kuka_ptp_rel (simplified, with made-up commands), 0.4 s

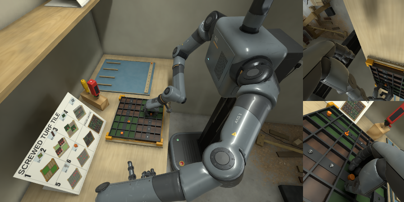R joints 26 29 -79 108 -9 -87 97, 424 2 917, 4 -1 -100, 98 -17 4, 24, tips 17 26 124, 25 67 125, 6 67 125, -13 40 66. L joints 53 66 -70 55 136 -106 114, 486 367 1037, -3 -97 -24, 76 -18 63, 94, tips 17 8 123, 29 -101 125, 6 -103 125, -13 -40 67. Torso joints 827. Base. Camera 448 561 1726, -3 -63 -77, -100 5 0

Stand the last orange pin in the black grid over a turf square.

R: PTP_REL {A1 -0.59, A2 6.61, A3 1.88, A4 8.57, A5 1.46, A6 -2.15, A7 -0.94}
R: GRIP(24.6)
L: PTP_REL {A1 0.00, A2 0.33, A3 0.00, A4 0.61, A5 0.12, A6 0.20, A7 0.26}
L: GRIP(93.9)
